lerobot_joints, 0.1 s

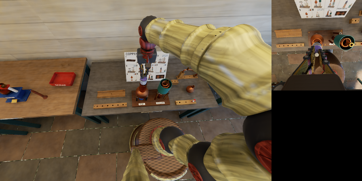R joints -16 -18 22 106 0 70 16, 410 110 386, 0 0 -100, 0 -100 0, 12. Torso joints 120. Base. Camera 38 188 872, 47 -3 -88, -6 -100 0
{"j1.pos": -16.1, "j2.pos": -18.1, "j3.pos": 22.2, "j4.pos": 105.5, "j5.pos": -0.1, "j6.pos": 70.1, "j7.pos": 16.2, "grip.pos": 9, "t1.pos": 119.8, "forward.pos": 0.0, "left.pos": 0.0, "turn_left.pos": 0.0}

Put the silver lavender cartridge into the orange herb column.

{"j1.pos": -15.9, "j2.pos": -18.5, "j3.pos": 22.4, "j4.pos": 106.0, "j5.pos": 0.1, "j6.pos": 69.5, "j7.pos": 16.0, "grip.pos": 7, "t1.pos": 119.9, "forward.pos": 0.0, "left.pos": 0.0, "turn_left.pos": 0.0}
